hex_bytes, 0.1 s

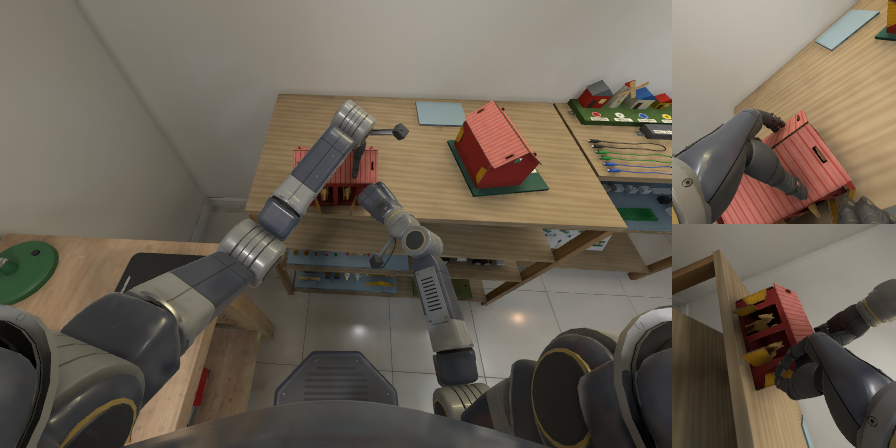R 89 598 454, 0 71 70, -72 -48 50, 0, tips 14 38 124, 22 47 122, 5 35 72, -10 40 66, -21 39 60. L 52 533 550, 1 100 4, -4 4 -100, 96, tips 16 11 124, 23 -102 125, 6 -101 125, -10 -41 62, -22 -39 57. Base. Head 0 58. Camera 1509, 0 85 53, 100 0 0

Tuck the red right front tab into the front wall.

81A8248007FF801774FFF8008008007F5827814800800800800800800800800800800800800800800800258800800800800800800800800800800800800800800800800800800800800
